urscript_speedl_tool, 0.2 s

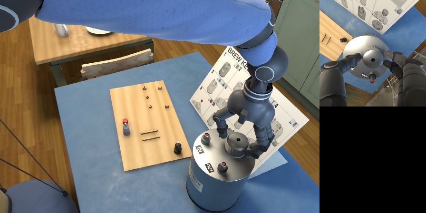R 217 588 419, 0 100 0, 79 0 -61, 62, tips 0 -43 177, 15 42 179, -15 42 178. Base. Camera 845, 0 73 68, 100 0 0

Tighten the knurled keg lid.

speedl(in_tool([0.000, -0.001, -0.002, 0.01, 0.00, -0.02]), a=5)
rq_move(153)
set_thumb([0.000, 0.009, 0.000])
set_index([0.000, -0.014, -0.001])
set_middle([0.000, -0.013, 0.000])
set_base([0.000, 0.000, 0.00])
